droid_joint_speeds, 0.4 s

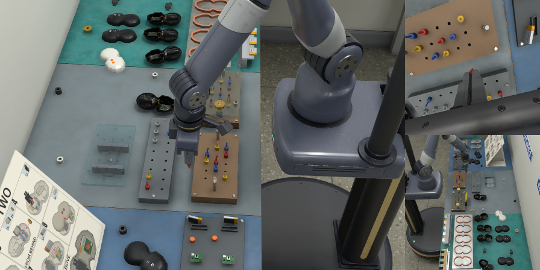R joints -29 34 108 -1 37 31, 381 178 894, 1 0 -100, 2 100 0, 2. Torso joints 528. Base. Camera 313 1020 1902, 3 -67 -74, -100 -5 0

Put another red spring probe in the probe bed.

[-0.16, 0.01, 0.22, 0.00, -0.23, 0.17, 1.00, 0.000, 0.000, 0.000, 0.000]
